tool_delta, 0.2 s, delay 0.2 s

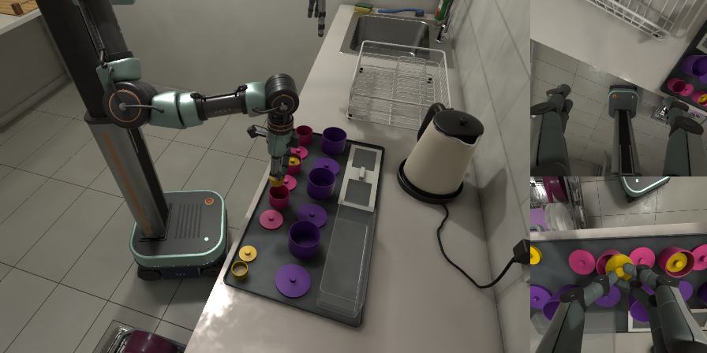R 34 621 601, 0 100 0, 31 0 95, 1, tips 0 -10 145, 12 14 147, -12 4 145. L 169 435 1108, 0 100 0, 6 0 -100, 126, tips 0 75 145, 12 -74 147, -12 -74 147. Base. Camera 726, 0 73 69, 100 0 0

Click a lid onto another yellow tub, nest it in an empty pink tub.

R494600498500500500499t500506497i500492498m500500500 L500500500500500500500 B500500500
